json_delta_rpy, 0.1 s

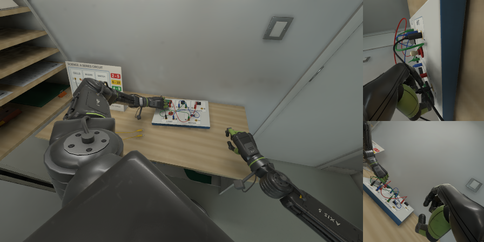R 432 78 178, 40 59 -70, 35 60 72, 9, tips 18 30 106, 18 64 107, 6 43 74, -10 40 66, -21 39 60. L 507 571 49, 81 26 -52, -33 94 -4, 7, tips 18 -31 106, 18 -63 108, 6 -44 75, -10 -40 66, -21 -39 60. Base. Head 40 50. Camera 81 52 641, 49 41 -77, 64 -77 0

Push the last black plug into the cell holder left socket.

{"left": {"position": {"x": -1.1, "y": 0.4, "z": 0.7}, "grip": 0.01, "middle": {"middle_x": 0.1, "middle_y": 0.3, "middle_z": -1.3}}}
